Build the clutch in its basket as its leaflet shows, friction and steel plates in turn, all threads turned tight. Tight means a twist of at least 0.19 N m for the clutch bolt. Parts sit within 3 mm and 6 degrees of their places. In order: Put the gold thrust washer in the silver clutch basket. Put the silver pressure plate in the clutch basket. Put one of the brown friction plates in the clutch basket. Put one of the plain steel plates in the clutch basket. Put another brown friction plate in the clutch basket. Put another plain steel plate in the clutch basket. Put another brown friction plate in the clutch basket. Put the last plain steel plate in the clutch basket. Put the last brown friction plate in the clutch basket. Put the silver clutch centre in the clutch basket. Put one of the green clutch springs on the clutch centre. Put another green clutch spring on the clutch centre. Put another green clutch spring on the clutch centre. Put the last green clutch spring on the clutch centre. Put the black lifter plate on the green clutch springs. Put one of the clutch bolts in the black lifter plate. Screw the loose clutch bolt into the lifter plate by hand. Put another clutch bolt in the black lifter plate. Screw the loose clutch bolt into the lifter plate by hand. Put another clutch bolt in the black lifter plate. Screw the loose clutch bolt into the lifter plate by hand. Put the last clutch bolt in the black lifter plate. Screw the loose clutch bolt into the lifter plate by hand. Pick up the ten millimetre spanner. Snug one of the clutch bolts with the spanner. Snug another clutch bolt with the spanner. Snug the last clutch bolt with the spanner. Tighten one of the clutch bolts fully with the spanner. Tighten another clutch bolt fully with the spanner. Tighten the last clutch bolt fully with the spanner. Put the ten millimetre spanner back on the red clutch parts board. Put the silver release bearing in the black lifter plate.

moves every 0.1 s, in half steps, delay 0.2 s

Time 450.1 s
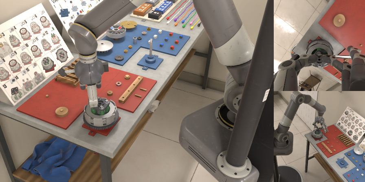C538 R458687471501600499479501598008t500482659i530596676m500514660r470595676e533560446

R504498518500408500500
R503500520500400500500
R503500520500400500500
R503498520502402501500
R504498518502404501500
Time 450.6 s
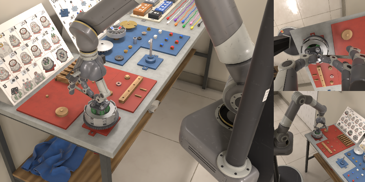C538 R458686475501600500420501560008t500482659i530594676m500514660r470595677e535560451

R504498518500404500500
R504500518501404498500
R503504517500420500500
R502506511500440500500
R503506507500466500500
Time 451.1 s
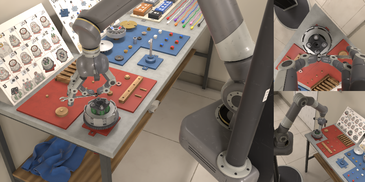C538 R459686480500600502405501469008t500483659i530594676m500514660r470595677e537560458

R502502501500490500500
hold
R500500500500500500500
hold
hold
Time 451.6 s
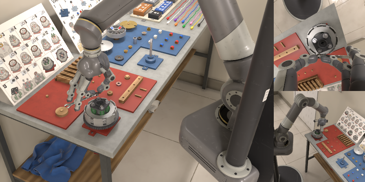C538 R460687482500600502418501443008t500483659i530594676m500514660r470595677e538561460

R502500497500500500500
R506500492500498500500
R505500489
R505500489
R504502491
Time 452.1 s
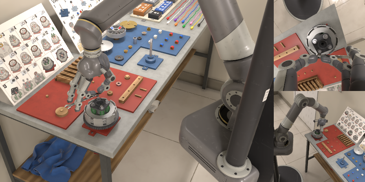C538 R460687481500600502418501442008t500483659i530594676m500514660r470595677e538560460

R505504493
R503504495
R502504497
R500504500
hold
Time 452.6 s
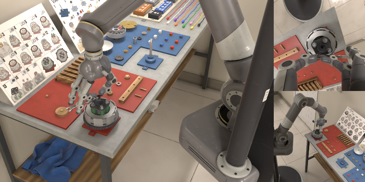C538 R461688479500600502419501442008t500483659i530594676m500514660r470595677e539560459

R500502500
R502502501500498500500
R502504501
R500504500
R501504498
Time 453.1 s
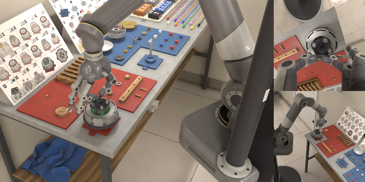C538 R461689479500600502419501442008t500483659i530594676m500514660r470595677e538560459

R500504500
R500502500
hold
hold
Rt500516489m500476484
